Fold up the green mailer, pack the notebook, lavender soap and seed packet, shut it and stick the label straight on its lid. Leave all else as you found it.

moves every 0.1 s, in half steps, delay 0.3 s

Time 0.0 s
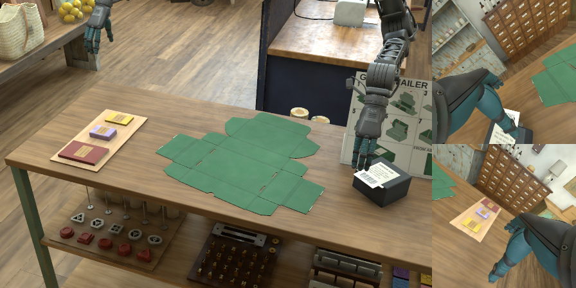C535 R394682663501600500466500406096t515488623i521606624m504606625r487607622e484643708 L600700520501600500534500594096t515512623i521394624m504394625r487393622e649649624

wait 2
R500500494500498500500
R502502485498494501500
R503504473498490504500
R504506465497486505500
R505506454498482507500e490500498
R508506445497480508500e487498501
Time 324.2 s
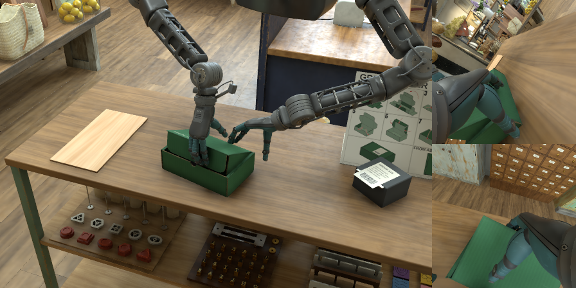C535 R500711539536592516448534422096t515488623i521600625m504605625r488606622e443615614 L526722557470595488579517442096t515512623i521397625m504393626r487393621e642651557

hold
Ri500495501 Lr501527504
hold
Ri500496501
Ri500496500
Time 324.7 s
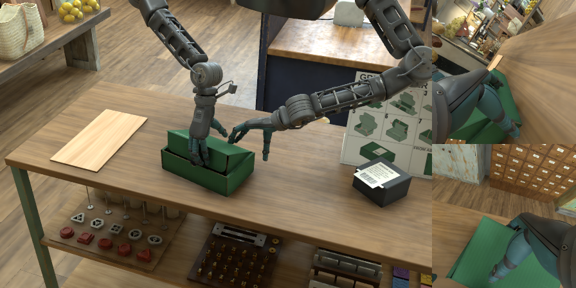C535 R500711539536592516448534422096t515488623i521598626m504606625r487607621e443615614 L526722557470595488579518442096t515512623i521397625m504393626r487393621e642651557

Ri500496500
Ri499496501
Ri499494502 L509528495
hold
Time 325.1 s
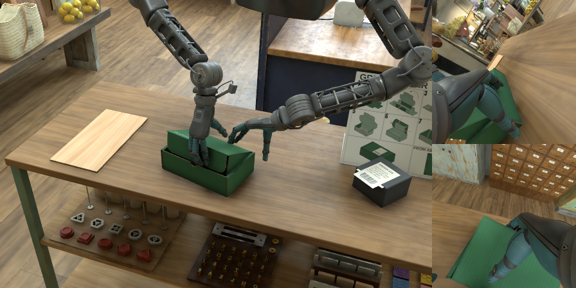C535 R500711539536592516448534422096t515488623i521600626m504606625r487607621e443615614 L526722557470595488579518442096t515512623i521397625m504393626r488393621e642651557

Ri500493501
hold
Ri500495501 Lr500528504
Ri500495501
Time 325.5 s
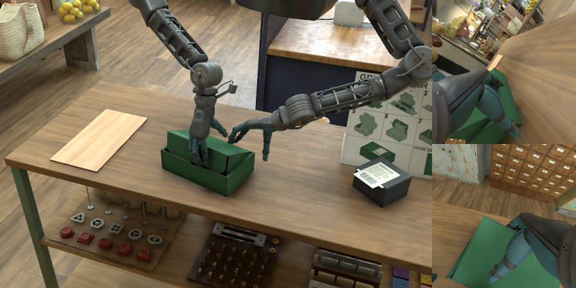C535 R500711539536592516448534422096t515488623i520602626m504606625r487607621e443615614 L526722557470595488579518442096t515512623i521397625m504393626r488393621e642651557

Ri500493502
hold
hold
Ri500492502
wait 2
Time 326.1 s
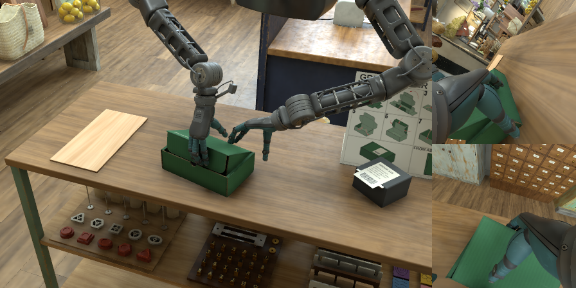C535 R500711539536592516448534422096t515488623i521601626m504606625r487607621e443615614 L526722557470595488579518442096t515512623i521397625m504393626r487393622e642651557

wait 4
R504502502497500503500t500510502i500497501m500489500r500489500
R503504500493500504500i500499500m500488500r500487500e502496499
R501504502491500505500t500509501i500501500m500489500r500488500e500496500 Lr501528503
R501504502491500505500t500505500m500504500r500503500
R501506502491500505500t500504500 L509528495
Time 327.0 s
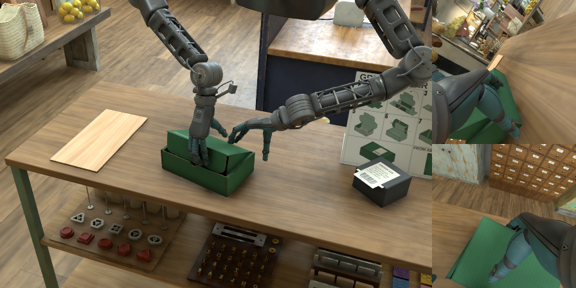C535 R500711539535592516447533422096t515490623i521601626m504604626r487604621e444615614 L526722557470595488579518442096t515512623i521397625m504393626r487393622e642651557

R501504502491500505500t500502500i500501500m500501500r500501500
R500504500492500507500t500508501i500496501m500493500r500498501
R502506499492500507500t500519501i499489503m500489500r500496501
R502506499491500505500t501532498i499482503m500487500r500494501
